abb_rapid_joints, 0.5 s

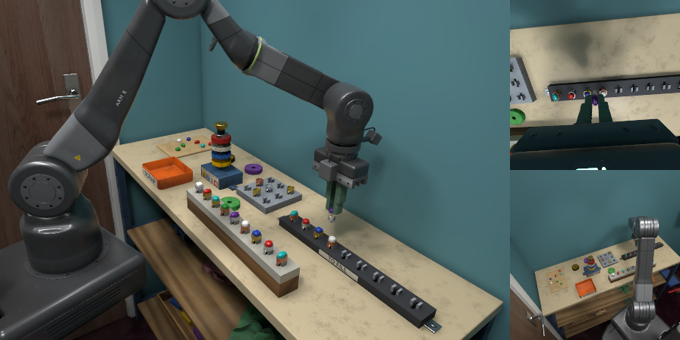R joints 39 44 71 0 65 -25, 459 -411 108, 0 1 -100, -25 -97 -1, 10. Torso joints 427. Base. Camera -222 -729 541, 71 56 -43, 63 -78 3
MoveAbsJ [39.4,44.1,71.0,0.3,64.9,-24.9], vmax, fine, tool0;
g_MoveTo 10.5;
Set_torso [427.0];
Set_base [0.0,0.0,0.0];

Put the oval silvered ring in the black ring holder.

MoveAbsJ [45.2,48.6,67.9,-0.3,63.6,-29.9], vmax, fine, tool0;
g_MoveTo 0.0;
Set_base [-0.1,-0.1,0.0];
